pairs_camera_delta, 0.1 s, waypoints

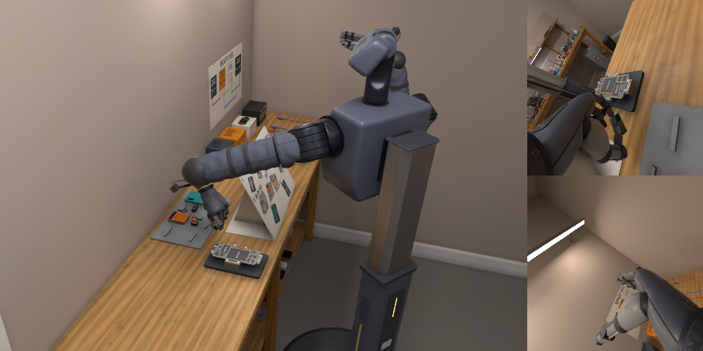R 312 -529 1950, -98 -18 1, 11 -54 84, 96, tips 15 -12 123, 21 106 124, 4 106 125, -13 107 122, -28 104 102. L -169 182 1820, 14 81 56, -53 -42 74, 21, tips 17 -22 107, 17 -71 108, 6 -44 65, -10 -42 58, -21 -41 53. Base. Camera 1135, 4 -87 -50

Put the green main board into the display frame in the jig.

R: position x=+0 y=+0 z=+0 | L: position x=+15 y=+19 z=-31 rotation rx=+2.0 ry=+17.5 rz=+2.6 grip=-15 thumb thumb_x=+0 thumb_y=-4 thumb_z=-1 index index_x=+1 index_y=+4 index_z=-1 middle middle_x=+0 middle_y=+0 middle_z=+0 ring ring_x=+0 ring_y=+1 ring_z=+0 little little_x=+0 little_y=+0 little_z=+0 | base forward=-1 left=+0 turn_left=+0.0
